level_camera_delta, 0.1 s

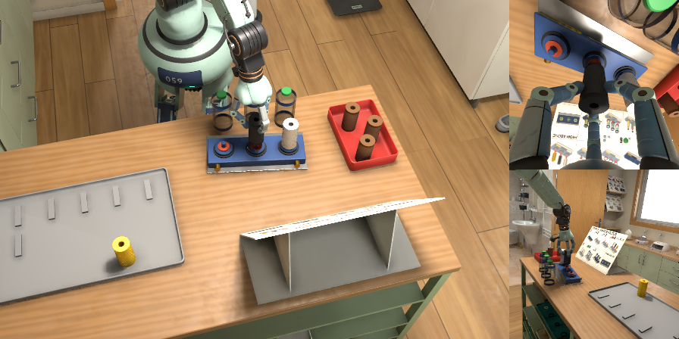R 19 1132 920, 10 97 -20, 99 -11 -2, 34, tips 0 -25 146, 22 12 145, -22 12 145. Base. Camera 1276, 1 83 56, 100 -1 0

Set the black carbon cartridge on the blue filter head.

R501505499501500501485t500521490i475485485m523484487 B500500500
